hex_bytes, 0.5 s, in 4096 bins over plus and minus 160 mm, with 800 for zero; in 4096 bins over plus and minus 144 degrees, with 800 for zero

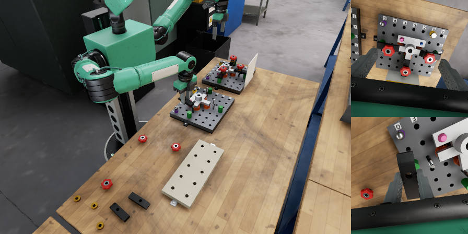R 23 684 871, -1 100 0, 73 0 69, 26. L 232 538 1306, 0 100 0, 51 0 86, 110. Base. Camera 824, -3 67 74, 100 4 0

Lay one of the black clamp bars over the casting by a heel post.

56FD2A7DA7FF801761FFF800800800800800800000800800800
